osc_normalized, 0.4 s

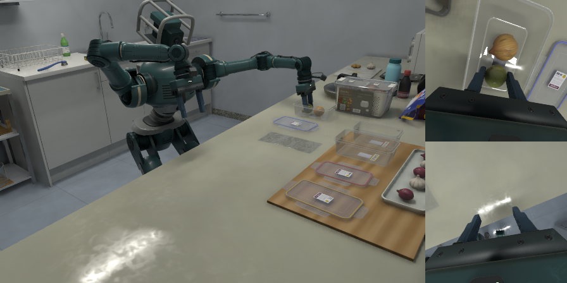R 525 -203 174, 30 1 -95, 3 -100 0, 70. L 526 466 35, 21 4 -98, 24 -97 1, 45. Base. Camera 1479 -855 569, -72 56 -41, 62 78 -4

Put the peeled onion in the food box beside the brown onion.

[0.000, 0.000, 0.000, 0.000, 0.000, 0.000, -0.27, -0.001, 0.000, -0.003, 0.000, 0.000, 0.000, -0.01, 0.000, 0.000, 0.000]
